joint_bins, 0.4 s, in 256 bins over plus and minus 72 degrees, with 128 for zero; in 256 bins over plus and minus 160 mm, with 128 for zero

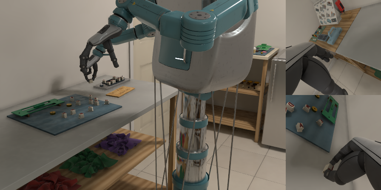R joints -41 46 40 78 85 -47 -54, 201 -649 929, -5 -9 -99, 100 4 -5, 4, tips 16 34 124, 15 63 125, 7 43 64. L joints 75 24 -74 111 41 -97 77, 469 56 1169, 0 0 -100, -100 0 0, 96, tips 15 12 123, 21 -106 124, 4 -106 125. Torso joints 479. Base. Camera 915 1009 1406, -51 -80 -31, -84 54 0

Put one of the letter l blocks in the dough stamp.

115 117 142 131 87 137 197 0 128 128 128 128 128 128 128 129 128 128 128 128 128 128 128 128 255 128 128 128 128 128 128 128 128 128 128 128 128 128
